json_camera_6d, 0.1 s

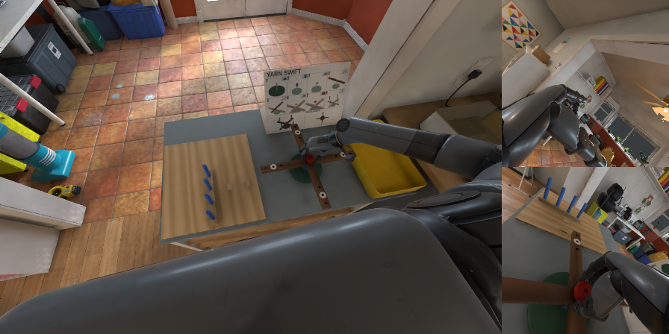R 258 -40 793, 0 47 88, -96 -23 12, 30, tips 16 19 123, 25 66 125, 6 65 124, -13 40 59. L -537 -177 101, -10 -88 47, 97 3 25, 96, tips 17 13 122, 29 -106 123, 6 -107 125, -18 -107 121. Base. Head -13 62. Camera 777, 0 -48 -88
{"right": {"position": [0.258, -0.040, 0.793], "rotation": [-0.263, 0.849, -0.458, -0.965, -0.233, 0.123], "gripper": 0.030, "thumb": [0.016, 0.019, 0.123], "index": [0.025, 0.066, 0.125], "middle": [0.006, 0.065, 0.124], "ring": [-0.013, 0.040, 0.059]}, "left": {"position": [-0.537, -0.177, 0.101], "rotation": [0.236, -0.476, -0.847, 0.967, 0.026, 0.254], "gripper": 0.096, "thumb": [0.017, 0.013, 0.122], "index": [0.029, -0.106, 0.123], "middle": [0.006, -0.107, 0.125], "ring": [-0.018, -0.107, 0.121]}, "base": [0.000, 0.000, 0.000], "head": [-0.234, 1.075]}

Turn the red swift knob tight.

{"right": {"position": [0.258, -0.038, 0.793], "rotation": [-0.474, 0.774, -0.421, -0.881, -0.422, 0.216], "gripper": 0.015, "thumb": [0.018, 0.030, 0.121], "index": [0.024, 0.058, 0.123], "middle": [0.006, 0.060, 0.122], "ring": [-0.013, 0.041, 0.058]}, "left": {"position": [-0.537, -0.178, 0.102], "rotation": [0.235, -0.476, -0.847, 0.967, 0.026, 0.254], "gripper": 0.096, "thumb": [0.017, 0.013, 0.122], "index": [0.029, -0.106, 0.124], "middle": [0.006, -0.107, 0.125], "ring": [-0.018, -0.107, 0.121]}, "base": [0.000, 0.000, 0.000], "head": [-0.234, 1.074]}
